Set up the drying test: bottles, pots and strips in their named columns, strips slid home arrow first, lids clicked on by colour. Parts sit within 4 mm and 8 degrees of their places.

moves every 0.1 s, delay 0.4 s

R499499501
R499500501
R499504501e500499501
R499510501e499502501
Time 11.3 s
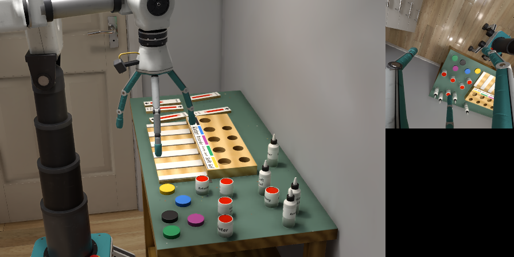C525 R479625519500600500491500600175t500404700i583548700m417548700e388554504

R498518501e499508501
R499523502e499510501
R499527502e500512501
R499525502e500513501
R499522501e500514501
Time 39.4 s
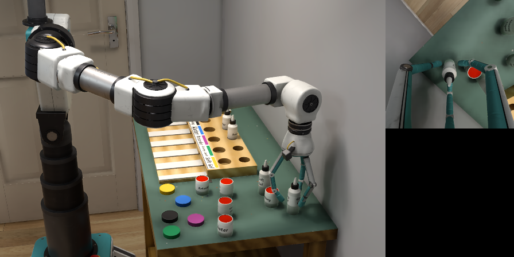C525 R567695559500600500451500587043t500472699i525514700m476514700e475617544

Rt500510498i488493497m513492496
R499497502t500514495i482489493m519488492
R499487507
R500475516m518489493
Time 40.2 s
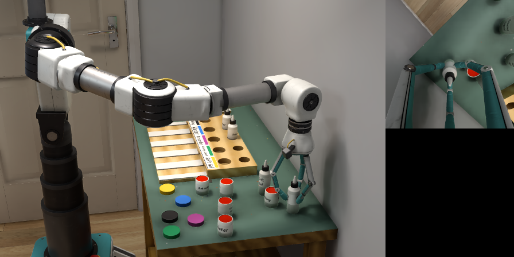C525 R567693560500600500451500587027t500480698i517510699m483510699e475617545

R489488565e511496518
R486491564e510499517
R481492564
R477494562
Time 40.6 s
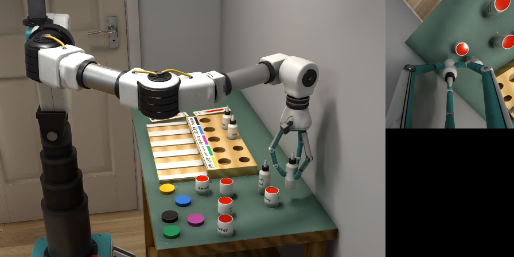C525 R567684574500600500451500587027t500480698i517510699m483511699e478613548

R472494561
R469494559
R464494556e505500510
R461495553e504499509
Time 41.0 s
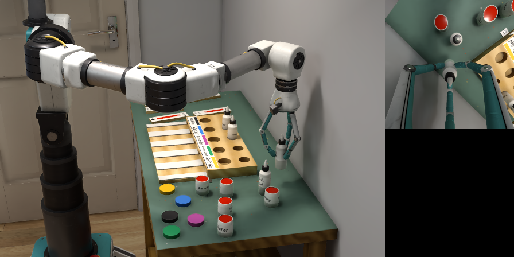C525 R562681600500600499451501587027t500480698i517510699m483511699e482612554

R457499551e503500507
R457504548
R463512537
R472517526
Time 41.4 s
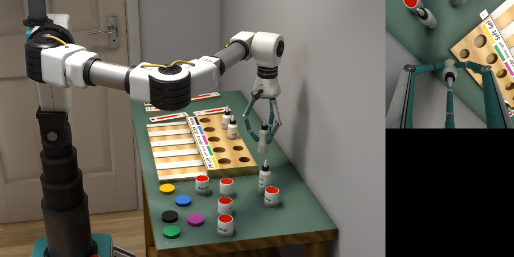C525 R552679621500600499451501587027t500480698i517510699m483511699e484613558

R484514514
R492507506
hold
hold
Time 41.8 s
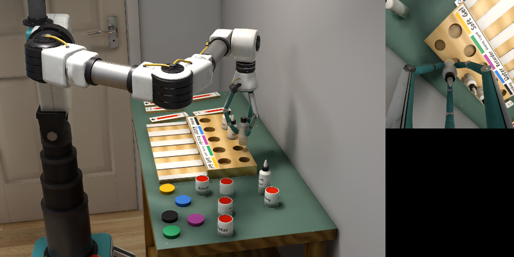C525 R538682637500600499451501587027t500480698i517510699m483511699e485614561

hold
Ri482492493
hold
hold
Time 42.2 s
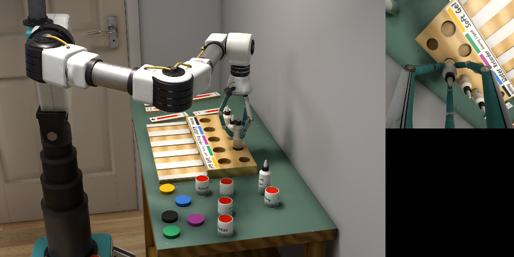C525 R535685639500600500451500587027t500480698i517510699m483511699e485616562

R500499501
hold
hold
hold
hold
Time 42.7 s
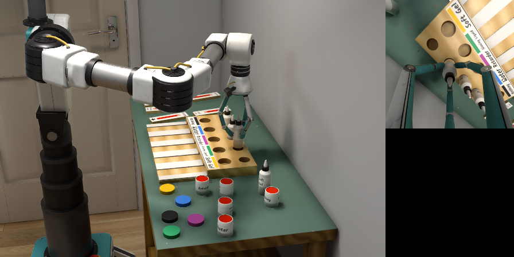C525 R535685639500600500451500587027t500480698i517510698m483510699e485616562

R499500500
R499502500
R499504500
R499504501
R499505501
R498505501
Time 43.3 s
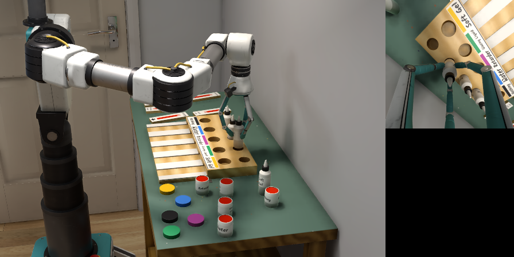C525 R535685639500600500451500587027t500480698i517510698m483510699e485616562

R498506501
R499505501
R499506501t500512497i483491494m519490493
R499505501
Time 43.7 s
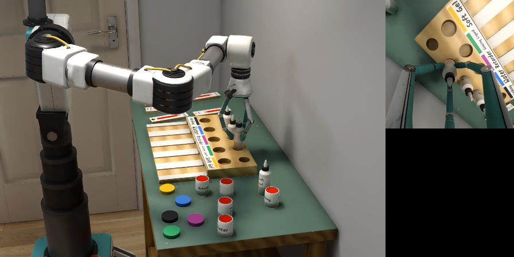C525 R535687639500600500451500587027t500480698i517510698m483510699e485617562

R499505501
R499505501
R499505501
R499505501
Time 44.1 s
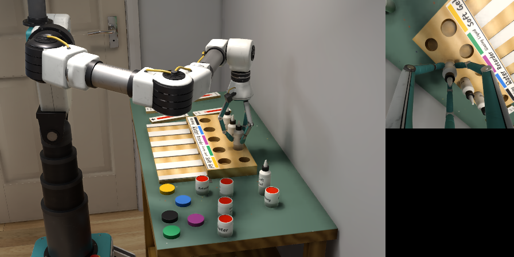C525 R535690639500600500451500587027t500480698i517510698m483510699e485618562

hold
hold
hold
Rt500508498i488494496m513493496
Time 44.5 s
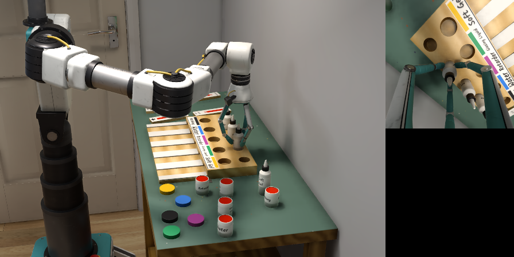C525 R535692639500600500451500587027t500480698i517510698m483511699e485620562

R499498501t500502499i496498499m504498499
Rt500499500i501500500m499500500
Rt500499500i501501500m499501500
Rt500498500i501501500m499501500
R499496500t500498500i502501500m498501500
R499487500t500494500i506503500m494503500
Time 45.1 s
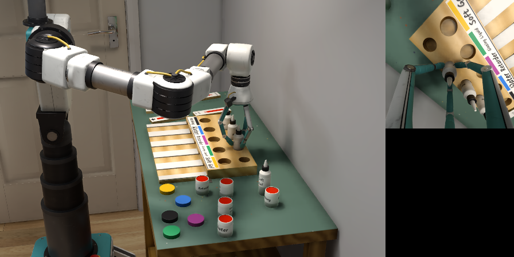C525 R535693639500600500451500587028t500479699i517510698m483511699e485620562

R499476500t500492500i508505500m492504500
R500461499500499500500t500492500i507504500m493504500
R501451496500496500500t500496501e500475496
R504451483500493500500t500498501m498501500
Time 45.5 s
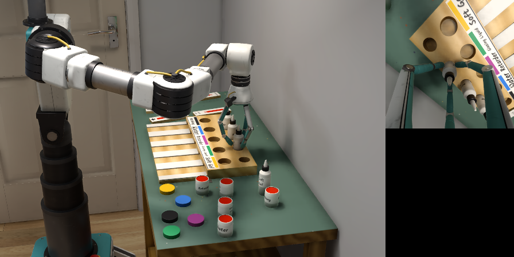C525 R535693639500600500451500587033t500477699i519511699m481512699e485620562

R507457469500491500500
R511470455500490500500i501501501
R514480448500489500500
R515490445500489500500
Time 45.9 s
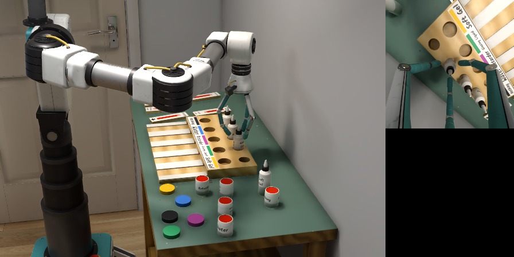C525 R536681638500600500449500586051t500468699i528516699m472516699e485614562

R515495444499489500500
R514498443499489500500e484498475
R514499443499489500500e484498477
R514500444500489500500e485499479
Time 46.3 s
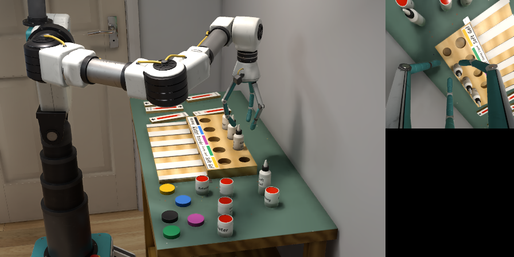C525 R539669624500600500439500579053t500467700i529517700m472517699e481609553

R514502446500489500500e486501482
R512507455500491500500
R508511467499493500500
R504510482499495499500
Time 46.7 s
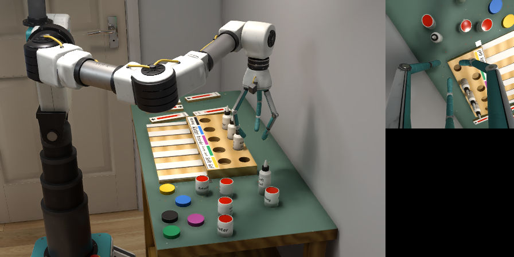C525 R545668603500600500429500570053t500467700i529517700m472517699e475608544

hold
hold
hold
hold
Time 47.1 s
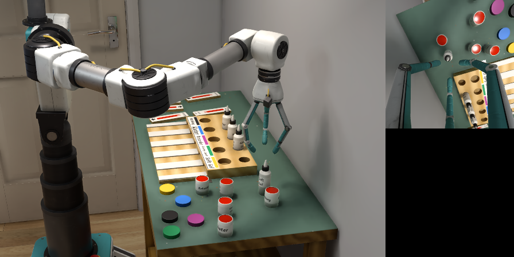C525 R549670587499600501421499562053t500467700i529517700m472517699e471609539

hold
hold
R498498502
hold
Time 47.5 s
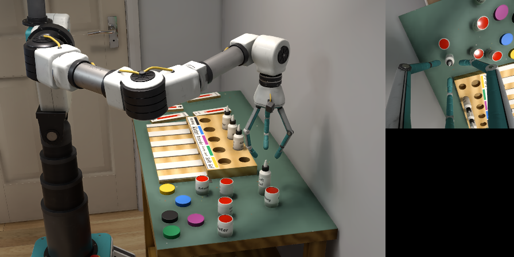C525 R550672584500600500419500559053t500467700i529517700m472517699e471609538

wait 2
R499513500
R498529500
R498544500
R499548500
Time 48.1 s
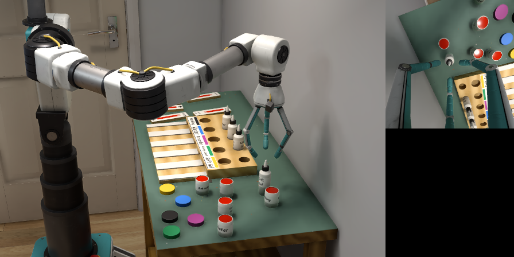C525 R550672584500600500419500559053t500467700i529517700m472517699e471609538

R499543501
R498534501
R498519501
hold
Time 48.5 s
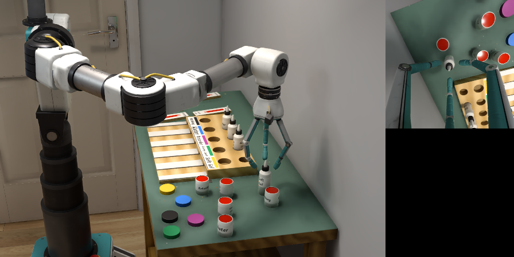C525 R550683584500600500419500559053t500467700i529517700m472517699e470613538

hold
hold
Rt500503500i497498500m502498500
R499499501t500509500i492495500m507496500
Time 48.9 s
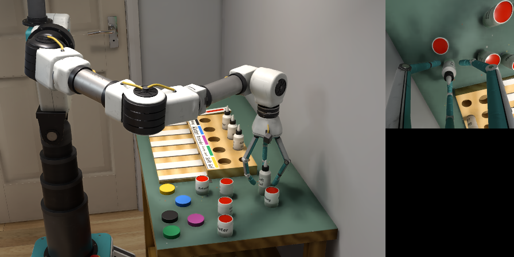C525 R550695584500600500419500559053t500467700i529517700m472517699e470619538

Rt500512500i489493500m510494500
Rt500502499i497498499m503498499
Rt500507498i490494497m509495498
Rt500513496i484491494m515491495
Rt500517496i480489494m520489494
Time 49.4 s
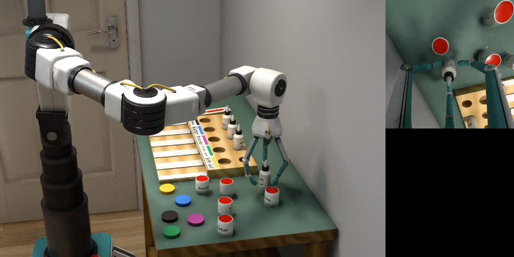C525 R550695583500600500419500559042t500473700i524514700m476514699e470619538

Rt500512497i485492495m515491495
R498496502t500512497i485491495
R497488506m515491495e501493500
R495478512m516490495
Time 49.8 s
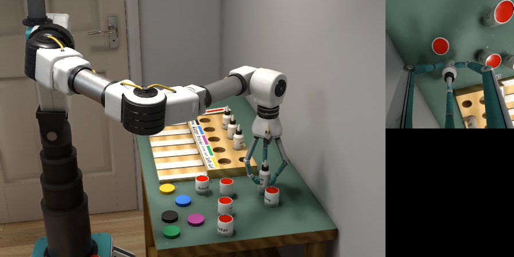C525 R550695583500600500419500559029t500478698i517510698m482511698e470619538

R491471526
R486470540t500513496i483490494m517489494
R483473551t500514496
R481478555
R480485556m518490494e515496520
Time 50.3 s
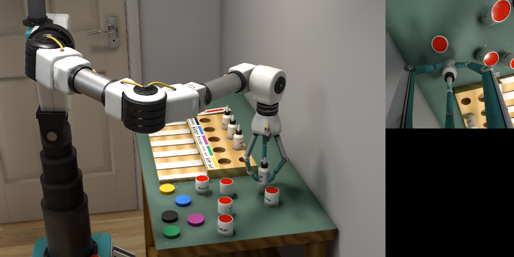C525 R550693585500600500419500559028t500479698i517510698m482511698e470617538

R481491555e515497521
R484502546
R488512533
R493513517
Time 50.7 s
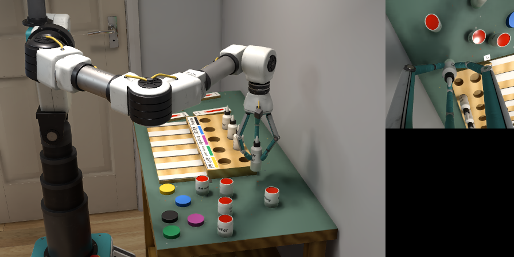C525 R544683601501600500419501559028t500479698i517510698m482510699e474615542

hold
hold
hold
hold
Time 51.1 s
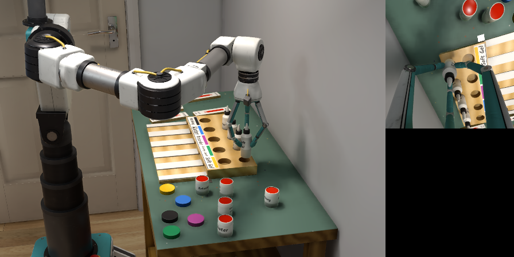C525 R539682617501600499419501559028t500480698i517510699m482511699e479615549

hold
hold
R499499500
hold
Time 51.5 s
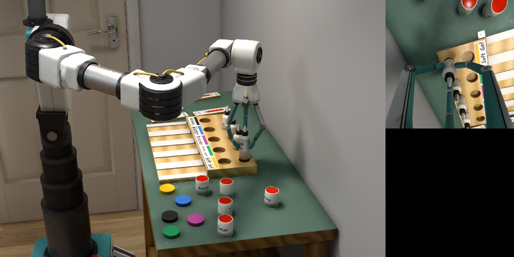C525 R538685620500600500419500559028t500480698i517510699m482511699e479616550

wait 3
R499500501
R499501501
R499503501
R499504501
R499506501
R499506501
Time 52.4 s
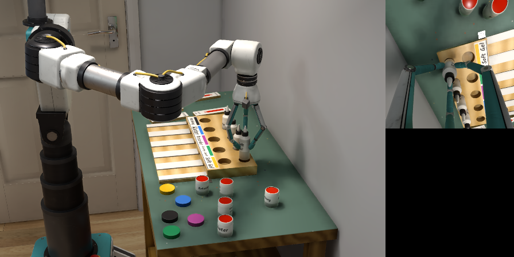C525 R538685619500600500419500559028t500480698i517510699m482511699e479616550

R499505501
R499505501
R499505501t500513496i482491494m518489493
R499505501
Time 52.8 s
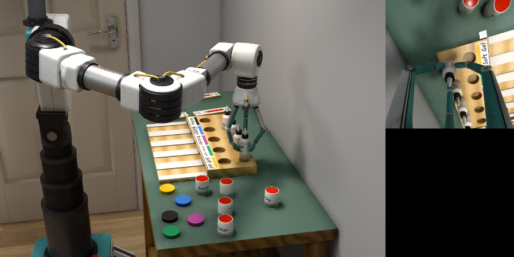C525 R539687619500600500419500559028t500480698i517510699m482511699e479617550

R499505501
R499505501
R498506500
R498505500
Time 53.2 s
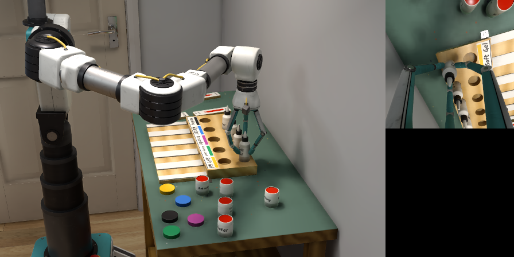C525 R539690619500600500419500559028t500480698i517510699m482511699e479618550

hold
R499500501
hold
hold
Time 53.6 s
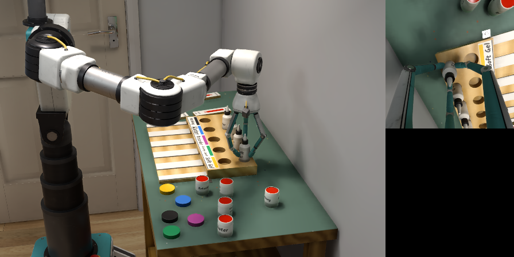C525 R539692619500600500419500559028t500480698i517510699m482511699e479619550

Rt500512497i483491494m517489494
Rt500506499i492496498m508495498
R499498500t500499500i500500501m500501500
Ri501501500m499501500
Rt500499500i501501500m499501500
R499498501t500498500i502501500m499501500
R499496501t500497500i503501500m498501500
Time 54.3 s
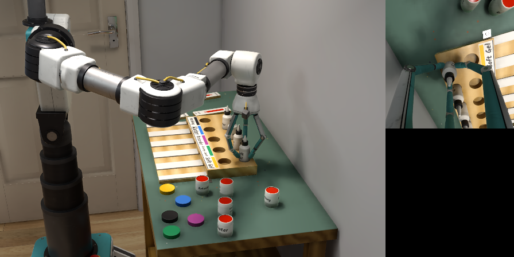C525 R539693619500600500419500559028t500479698i517510699m482511699e478620550

R499486501t500490500i509505500m492504500
R499474501t500489500i511506500m490505500
R499459501t500491500e502481500
R499448500m495502500e502476500
R497443493500501500500i502501500e499474496
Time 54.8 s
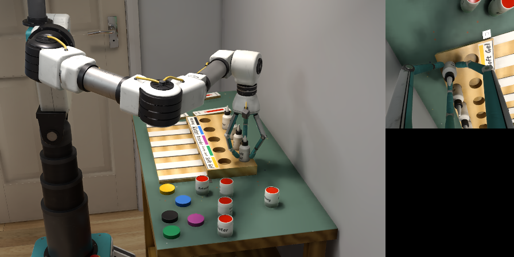C525 R539692619500600500419500559036t500475699i520512699m479513699e478620550

R495447483500502501500e493477488
R491463466500503501500
R488481452500503501500t500499500
R487498443500504500500
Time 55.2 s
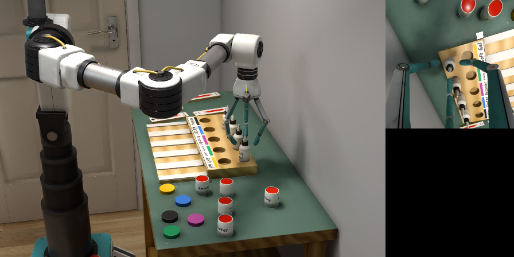C525 R539680619501600500419500559057t500465699i530518699m470517699e479614549

R487507442500504500500
R486514443499504500500
R486517444499503500500
R486518444499503500500e465504469
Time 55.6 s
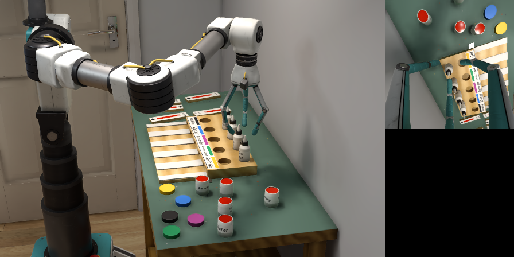C525 R536666606500600500422500562059t500464699i531518699m469517699e474608542

R487517444500503500500e464502471
R487517444500503500500
R487517444500503500500
R486518444500504500500
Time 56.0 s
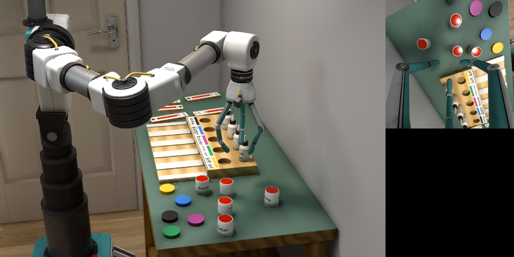C525 R531671585500600500425500566059t500464699i531518699m469517699e462610529

R486518444499504500500
R487517444499504500500
R487516445499503500500
R488514452500503500500
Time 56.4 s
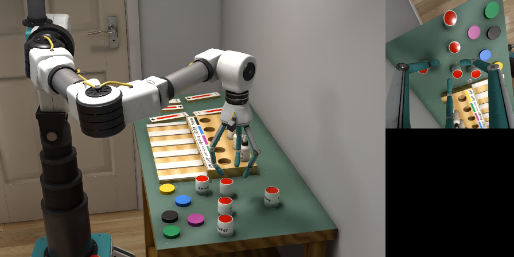C525 R526678564500600501427500568059t500464699i531518699m469517699e448611519

R490511462
R494506478
hold
hold
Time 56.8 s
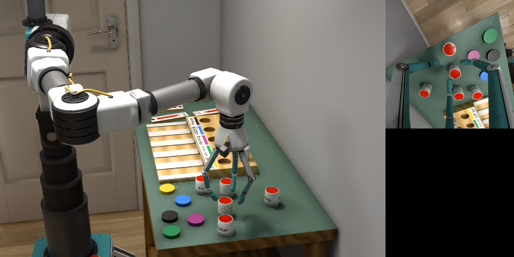C525 R522685543500600500430500572059t500464699i531518699m469517699e436612512

hold
hold
hold
hold
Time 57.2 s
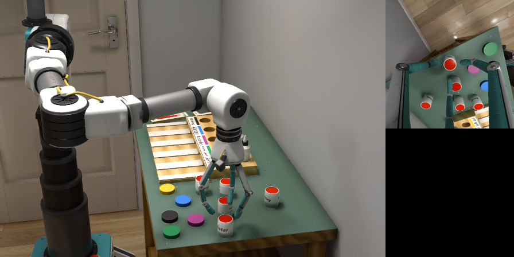C525 R520688535500600501431499573059t500464699i531518699m469517699e431612510

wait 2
R498509501
R497519500
R497524500
R498521500
R499513501
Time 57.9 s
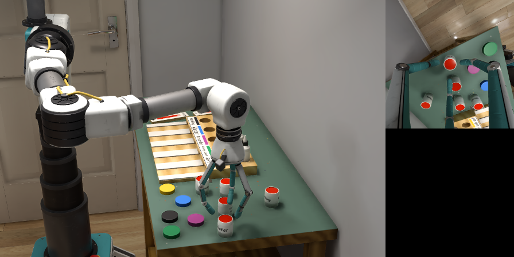C525 R520688535500600500431500573059t500464699i531518699m469517699e431612510

hold
hold
hold
Rt500502500i498499500m502499500
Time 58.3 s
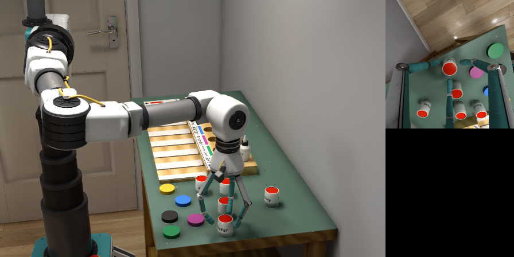C525 R519696535500600500431500573059t500464699i531518699m469517699e431614510

Rt500507500i493496500m507497500
Rt500511500i490494500m510495500
Rt500510500i491494500m509495500
Rt500503500i495497499m505497499
Rt500508498i489493497m511493497
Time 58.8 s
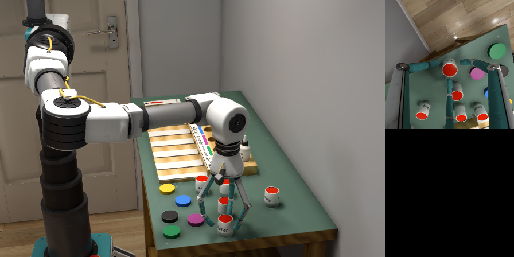C525 R519697535500600500431500573058t500464699i531518699m469517699e431614510

Rt500511497i485491495m515491495
Rt500510497i488493496m512494496
R498496501t500510497i488492496m512494496
R499484501t500508498i490493497m510495497
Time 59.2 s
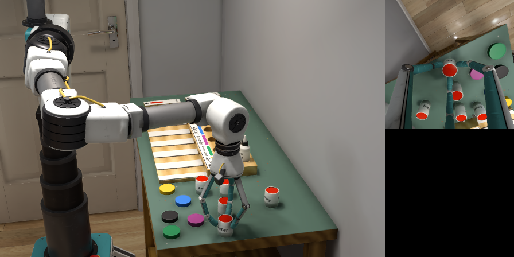C525 R519697535500600500431500573037t500474699i521513699m479512699e431614510

R499469502
R499455510m509494497e501491500
R497450521e504489501
R497456538t500509498i487492496m511492497
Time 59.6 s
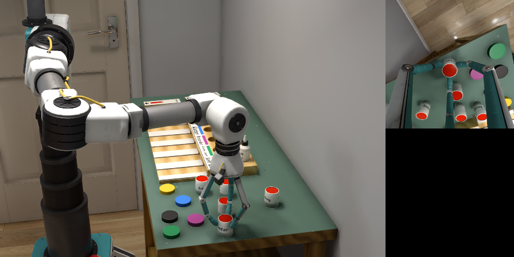C525 R519696535500600500431500573034t500476698i520512699m480512698e431614510

R496470553t500511497i485491495m513492496
R496484562t500513497i483490494m515491495
R495493565i484490494
R495498566m516491495
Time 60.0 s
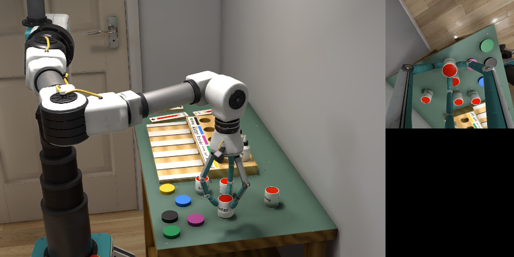C525 R519681540500600500431500573034t500476698i520512699m480511698e431611510

R495501566
R495502566t500510497i488494496m512490495e532502519
R495503566t500508498i492496498m509490496e532501521
R495503566e533502523
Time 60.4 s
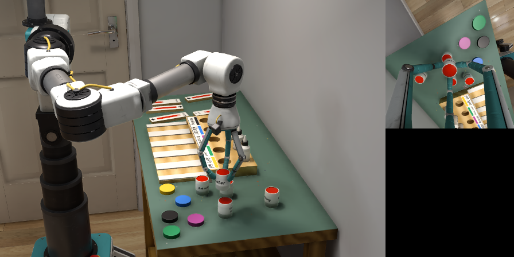C525 R518676561500600500431500573033t500476698i519511698m481512699e439610513

R495503566i492496498e534504526
R495503566m510490496e535505529
R495502566
R495502566
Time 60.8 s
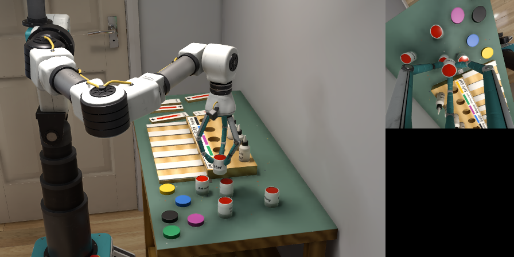C525 R517677585500600500431500573034t500476698i519511698m480513699e451611520

R495503566
R495503566
R495503566m510489496e531503544
R495502566
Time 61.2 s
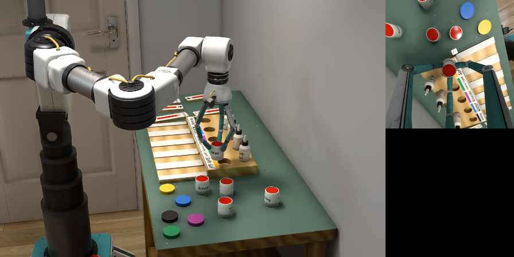C525 R516678606500600500431500573034t500475698i519511698m480512699e464613531

R495502566
R495503566
R495503565
R495503565
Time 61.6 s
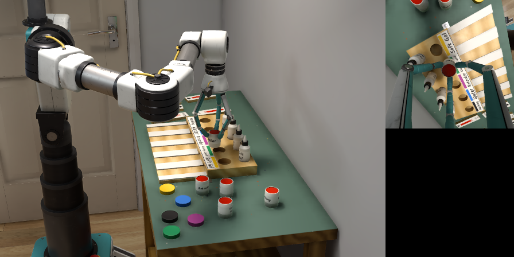C525 R515680632499600500431500573034t500475698i518511698m479512699e477615547

R495504564e515503553
R495509554e511503546
R496513540i494497499m510489496
R497511521
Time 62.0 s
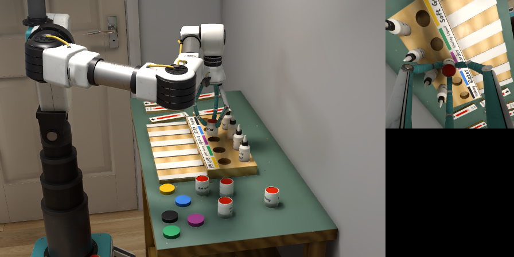C525 R514682656499600500431500573034t500475698i518511698m479512699e487616567

R499505509
hold
hold
hold
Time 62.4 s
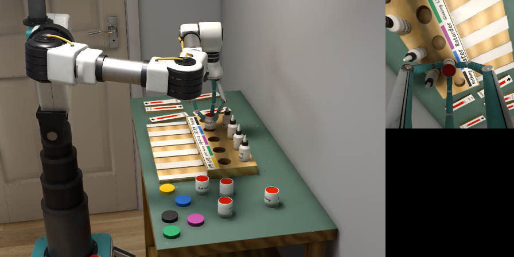C525 R513686674499600500431500573034t500475698i518511698m479511699e492617584

hold
hold
R498500500
Rt499510498i495496499m511490496
